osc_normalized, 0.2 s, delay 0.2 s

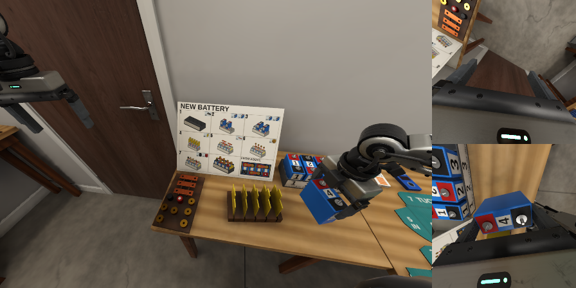R 271 -366 139, 0 0 -100, -100 1 0, 100. L 490 320 322, 0 0 -100, 0 100 0, 110. Base. Camera 123 -15 534, 73 -13 -67, -17 -99 0

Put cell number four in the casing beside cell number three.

[0.081, -0.128, 0.079, 0.007, -0.008, 0.529, -0.56, 0.000, 0.000, 0.000, 0.000, 0.000, 0.000, -1.00, 0.000, 0.000, 0.000]
